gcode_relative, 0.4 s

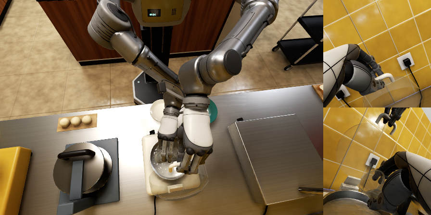R 832 -79 178, 72 -14 -68, 59 -39 71, 42, tips 14 20 134, 26 78 135, 7 79 135, -11 47 60. L 882 -69 361, 48 -23 -85, -87 0 -49, 5, tips 17 -43 134, 26 -65 135, 7 -62 136, -11 -44 66. Camera 913 -144 778, -43 10 -90, 15 99 4

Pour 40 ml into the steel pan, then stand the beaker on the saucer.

T1 G91 G1 X0.2 Y-2.3 Z7.5 A15.8 B1.9 C1.8 S27.1
T2 G91 G1 X0.0 Y0.0 Z0.0 A0.0 B0.0 C0.0 S0.0
